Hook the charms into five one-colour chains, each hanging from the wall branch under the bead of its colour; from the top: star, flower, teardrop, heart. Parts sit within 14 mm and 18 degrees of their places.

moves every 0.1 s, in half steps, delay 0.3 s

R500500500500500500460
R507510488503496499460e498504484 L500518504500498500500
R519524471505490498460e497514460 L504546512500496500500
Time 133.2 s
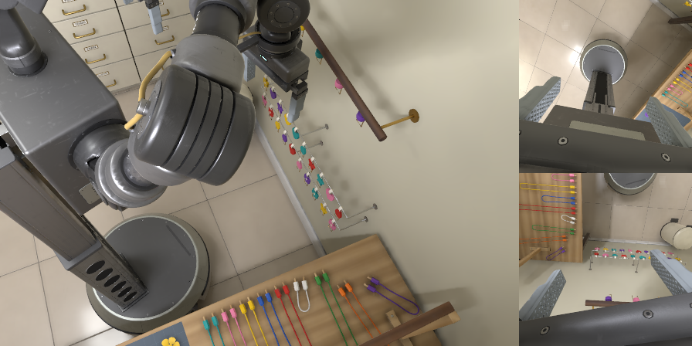C562 R511648372500600500435500576110e486585312 L441662439500600500564500424110e385582476

R534542449510486498468e504530432 L506578522500492500500
R548558431514480497500e508546412 L507606529500490500500
R557566420515476495500e507558404 L510622532500488500500
R559568416516474494500e502564406 L510628534500488500500
R555566419516476492500e492560414 L510624534500488500500
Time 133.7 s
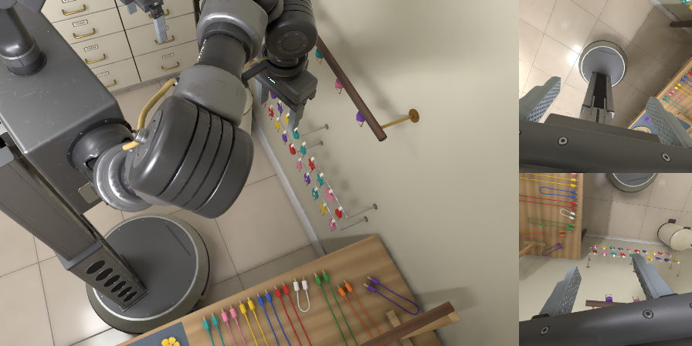C562 R515654364501600505430497571064e486588305 L442674442500600500568500426110e390585480

R552566422515476491500e492564419 L507624535500488500500
R548562425513478490500e492560432 L504624536501486498500
R546556430513480490500e488552445 L504624536501486498500
R540546441510484491500 L506626537500488500500
R530536454507488494500 L508626538500488500500
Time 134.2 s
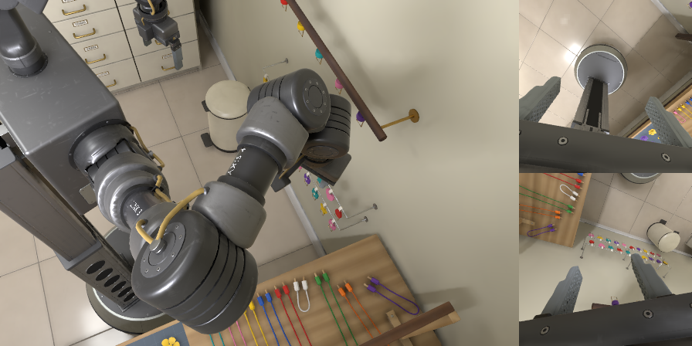C562 R530672343504598521415492552064e487605281 L444707451499600500575500434110e408601490

R520522472503492497500 L508626538501488498500e545602532
L508626538501488498500
R501500498499500497500 L508626538501488498500e525626539
R497496501 L506624537501488498500e514634540
L507618535501488498500e499630539
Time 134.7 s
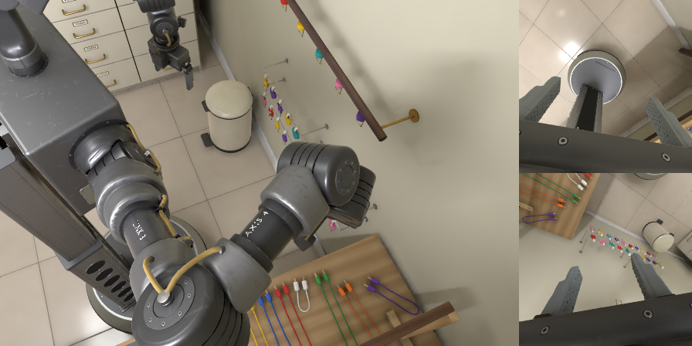C562 R538682331505596529409493541064e485617270 L446741460500600500582500443110e423626500

L506610533500488500500e488620534
L507588525500490500500e490594520
L505568519e494562510
L504540512501496498500
L502516505
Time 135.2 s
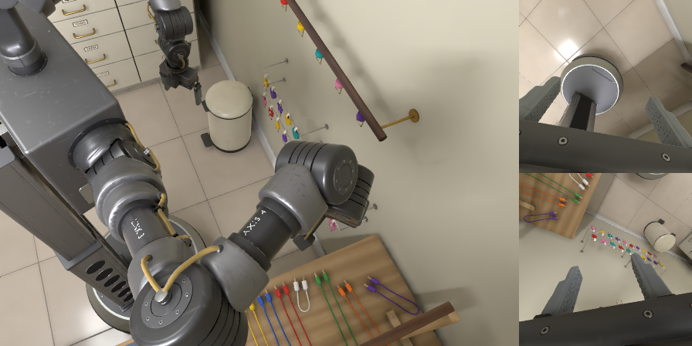C562 R538681332507596528409494542064e485617270 L448772469499600499588500452110e425659509

hold
hold
L498500499
R500502500
R501508498500498500500
R502518494503494499500
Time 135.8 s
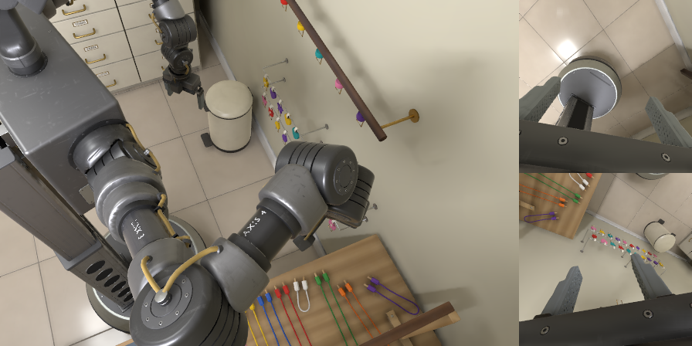C562 R538681331507596528409494542064e485617270 L449779471500600500589500455110e424668510

R504532491503488497500
R506546492503484497500
R506560492506480496500e517554479
R505572498506474496500e523570475
R502584505507468494500e528578479
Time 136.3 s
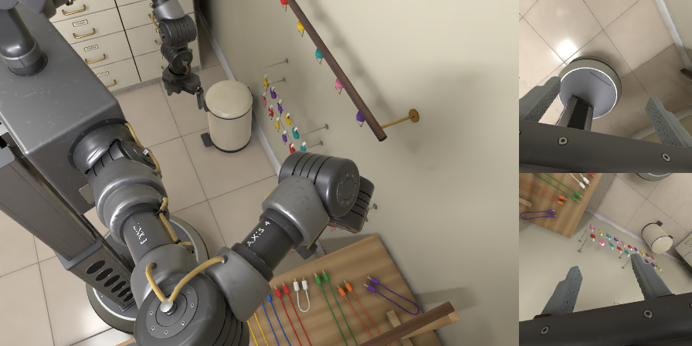C562 R539686330506595530407495536064e486620268 L449779471500600500589500455110e424668510

R500596515506462492500e533584483
R495602528506456490500e540592493
R489606543505450489500e547592502
R485608557504444486500e554594516
R482606570504438484500e559590529
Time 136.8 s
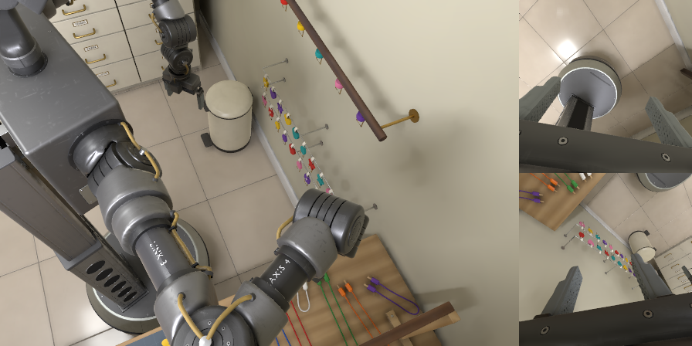C562 R539708331501593537400498508064e492638263 L449779471500600500589500455110e424668510

R475600581503430482500e567586541
R470590587501426477500
R469582591500420474500
R468570588498420473500e569552574
R469560585497416471500e566530581
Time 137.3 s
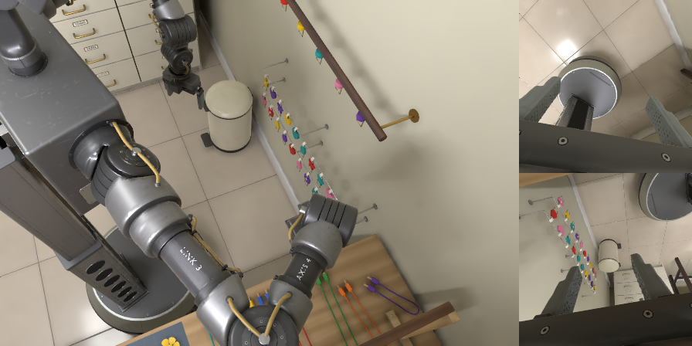C562 R535735349492592539412512454064e507662268 L449779471500600500589500455110e424668510

R474548578495414465500e565510590
R478542564492418466500e556504588
R484530554492422466500e548494587
R491522544490426468500e542488582
R499514534488430467500e537476578
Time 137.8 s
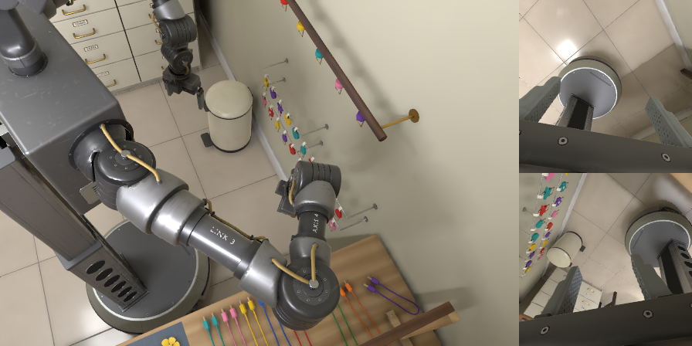C562 R527752371492595529473526407064e525673289 L449779471500600500589500455110e424668510

R505510524489438469500e527470572
R510504517487446473500e522472561
R512500514488454476500e516474554
R511498509489462480500e511476546
R511498505491472485500e509478536
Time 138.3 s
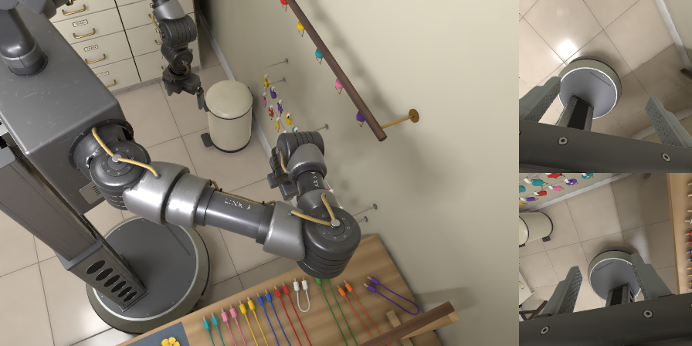C562 R527757380505598518540515409064e535669310 L449779471500600500589500455110e424668510

R507498503493482491500e503484523
R504498502498490495500e502490512 L500500500
hold
hold
hold
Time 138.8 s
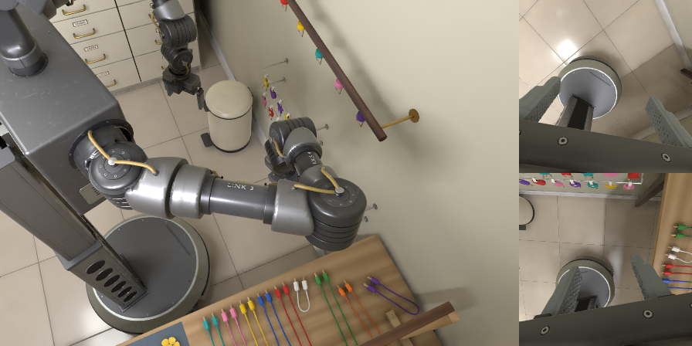C562 R529757382515598513564500423064e538663321 L449779471500600500589500455110e424668510

hold
R500500500 B500500499
B500500493
B500500483
B500500473
B500500464
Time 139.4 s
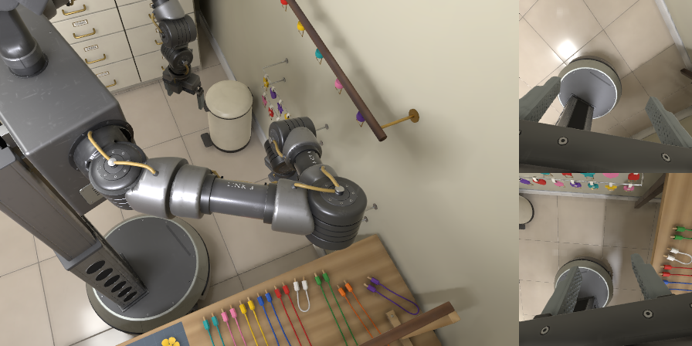C562 R529756382515598513565500424064e538663322 L449779471500600500589500455110e424668510

R502500494 B500500455
L501500496 B500500447
R499500498 B500500441
L500500498 B500500434
B500500428
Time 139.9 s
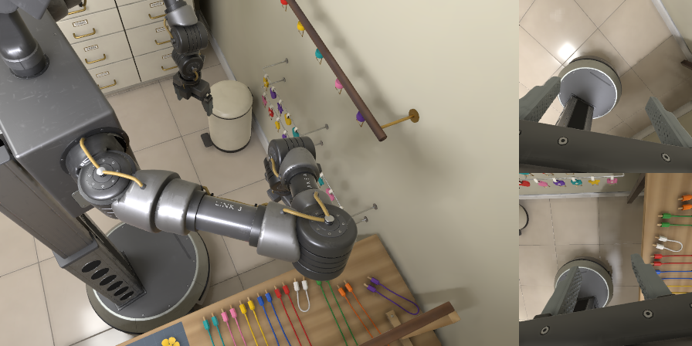C562 R529756367516598511556500417064e531663305 L459779464500600500584500445110e439668506

B500500425
B500500421
R498500498 B500500420
L500498500500502500500 B500500418
B500500419
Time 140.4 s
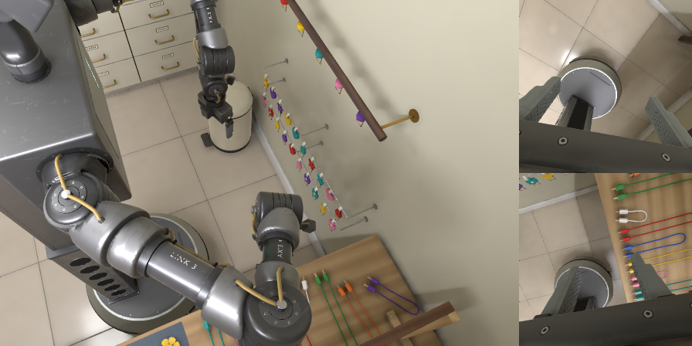C562 R521756332518598507533500406064e508663272 L478779444500600500567500426110e469668489

B500500420
L498500500 B500500425
B500500427
B500500433
R501498502 B500500440
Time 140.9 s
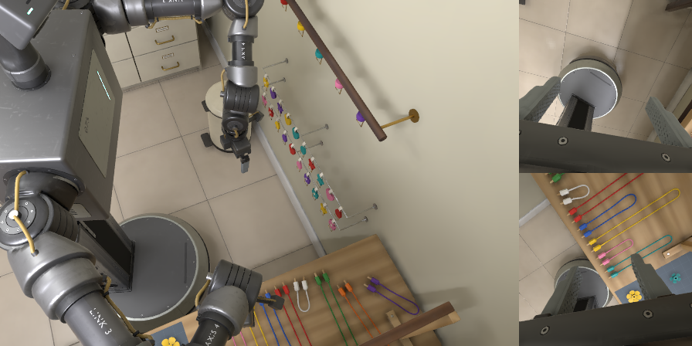C562 R501756295520598501504500400064e471663242 L494779414500600500541500409110e498668460

B500500447
B500500454
B500500462
R501500502 L499500503 B500500472
B500500482
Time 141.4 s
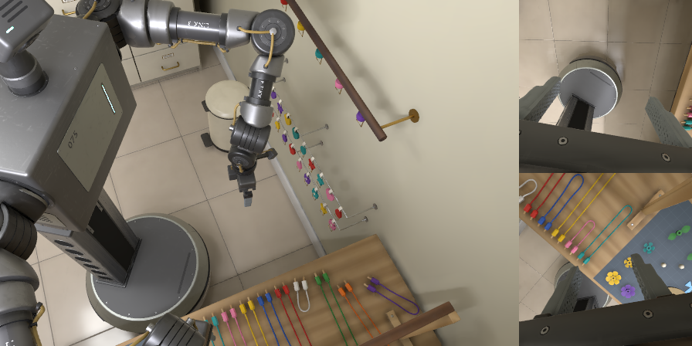C562 R478756270519598496479500402064e435663226 L499779388500600500518500402110e515668432

L501500504500498500500 B500500491
R502498503 B497500499
B488500504
R500498503 B478500508
B467500511
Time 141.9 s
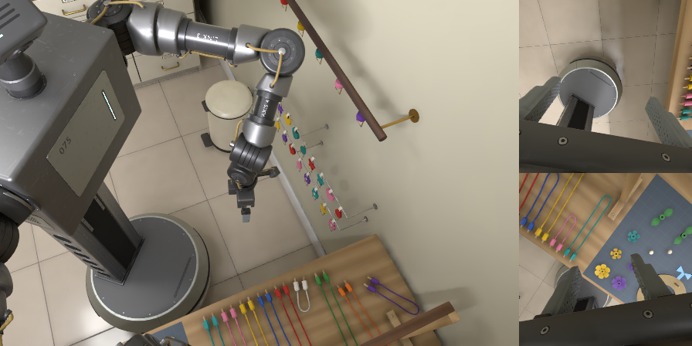C562 R467756262519598494470500405064e420663223 L499779378500600500509500400110e519668419

B458499514
B450499517
B443499518
B438499518
B435499520
